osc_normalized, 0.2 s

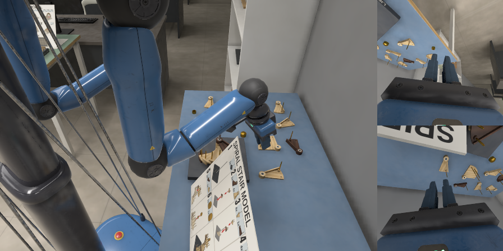R 402 -380 970, 29 -17 -94, 53 85 1, 16. L 464 148 934, 52 -10 -85, 18 98 -1, 16. Base. Camera -225 -547 1544, 62 46 -64, 59 -81 -2

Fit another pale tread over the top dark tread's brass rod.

[-0.153, -0.265, -0.073, 0.037, 0.113, 0.015, 0.66, 0.000, 0.000, 0.000, 0.000, 0.000, 0.000, 0.66, 0.000, 0.000, 0.000]
